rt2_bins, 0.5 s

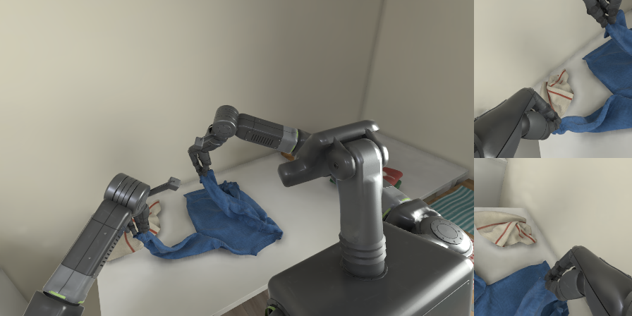R 653 78 181, 0 -1 -100, 87 49 -1, 0, tips 15 38 125, 22 49 125, 6 50 126, -12 47 122, -28 49 109. L 536 298 140, 0 0 -100, -100 -4 0, 0, tips 14 -43 124, 22 -47 125, 4 -52 126, -13 -47 122, -27 -49 110. Base. Camera -71 296 675, 77 -37 -51, -46 -89 -5

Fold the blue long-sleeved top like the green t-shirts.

0 130 137 126 129 128 136 255 128 128 128 128 128 128 128 128 128 128 128 128 128 128 128 128 128 128 128 128 128 255 128 128 128 128 128 128 128 128 128 128 128 128 128 128 128 128 128 128
